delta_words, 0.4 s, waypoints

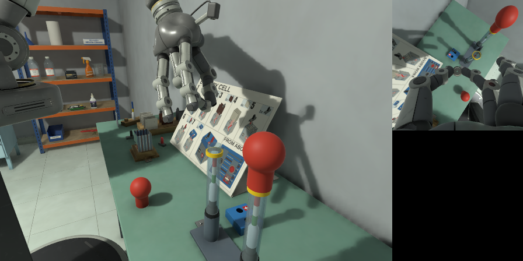R 18 108 460, 41 87 -28, -52 -4 -85, 16, tips 0 -21 175, 30 95 176, 0 18 178, -30 94 176. Base. Camera 400, 0 37 93, 100 -1 0

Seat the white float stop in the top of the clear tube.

R right 11 down 14 near 67 cw 1 close 15t500509497i500501500m500486495r500500500 B500500500
